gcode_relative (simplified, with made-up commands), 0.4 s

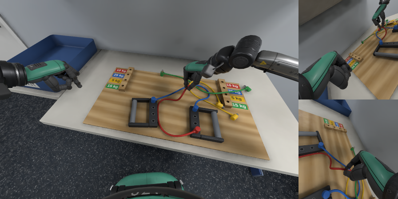R 463 -193 94, -1 0 -100, 86 51 -1, 0, tips 16 37 125, 16 53 126, 7 45 63, -10 41 57, -22 42 51. L 449 232 139, 21 -29 -93, -73 59 -35, 0, tips 21 -44 80, 18 -47 124, 6 -44 74, -10 -40 67, -23 -39 60. Base. Camera 135 -6 438, 61 -5 -79, -7 -100 1

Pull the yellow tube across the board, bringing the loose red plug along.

T1 G91 G1 X-48.0 Y27.6 Z-39.0 A0.1 B0.0 C5.4 S0.0
T1 M100 (ring) 0.3 1.4 -1.0
